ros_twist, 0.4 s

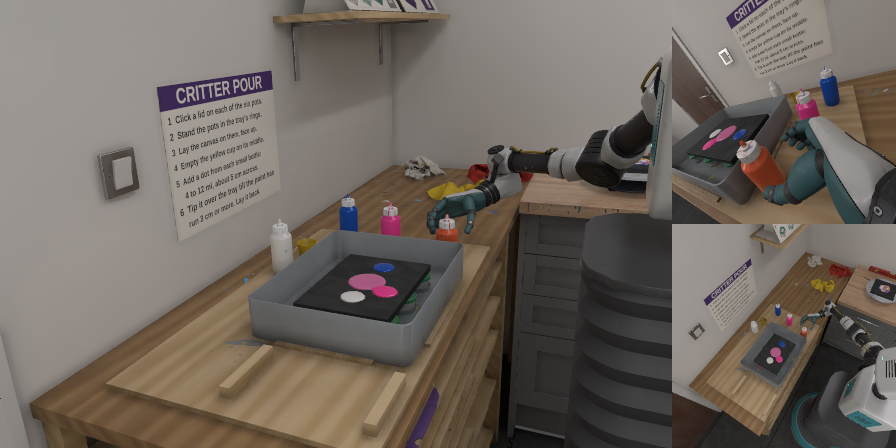R 463 -437 100, 0 87 -50, 100 4 7, 72, tips 15 3 125, 21 91 126, 4 90 125, -13 91 122, -28 92 108. Base. Camera 135 898 568, 41 -86 -32, -91 -42 -4

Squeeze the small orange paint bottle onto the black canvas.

twist: {linear: {x: -0.011, y: -0.002, z: -0.001}, angular: {x: 0.14, y: 0.13, z: -0.06}}
gripper: {position: 0.072}
thumb: {thumb_x: 0.000, thumb_y: 0.000, thumb_z: 0.000}
index: {index_x: 0.000, index_y: 0.000, index_z: 0.000}
middle: {middle_x: 0.000, middle_y: 0.000, middle_z: 0.000}
ring: {ring_x: 0.000, ring_y: 0.000, ring_z: 0.000}
little: {little_x: 0.000, little_y: 0.000, little_z: 0.000}
cmd_vel: {linear: {x: 0.000, y: 0.000}, angular: {z: 0.000}}
